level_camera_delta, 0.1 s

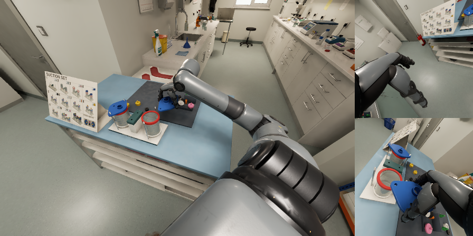R -46 413 529, 0 100 0, -78 0 62, 95, tips 17 -8 123, 29 104 124, 6 103 124, -14 43 56. L -577 225 -126, 0 100 0, 62 0 -79, 96, tips 17 13 122, 29 -106 123, 6 -107 125, -18 -107 121. Base. Head -38 45. Camera 624, 0 71 71, 100 0 0

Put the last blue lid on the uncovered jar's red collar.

R452499483500483500485t501529503i499485504m500483500r500500500 L500500500500500500500 B500500500 E500500
